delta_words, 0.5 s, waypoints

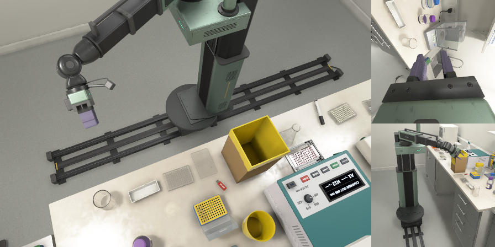R -292 732 350, 31 57 -76, 22 -82 -53, 34. Base. Camera 1418, 1 90 43, 100 -2 0

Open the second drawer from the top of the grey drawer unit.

R down 122 near 1 tipaway 0
